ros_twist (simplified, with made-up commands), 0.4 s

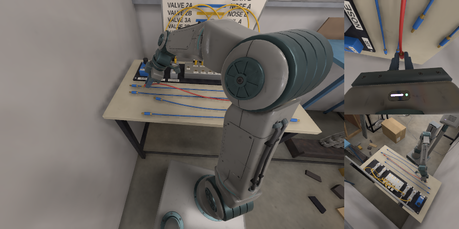R 430 402 85, -5 52 -85, -92 -36 -17, 13. Base. Camera -4 168 454, 59 14 -79, 24 -97 0

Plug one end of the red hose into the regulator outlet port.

twist: {linear: {x: 0.027, y: 0.016, z: 0.092}, angular: {x: -0.33, y: -0.45, z: 0.39}}
gripper: {position: 0.000}
cmd_vel: {linear: {x: 0.000, y: 0.000}, angular: {z: 0.000}}
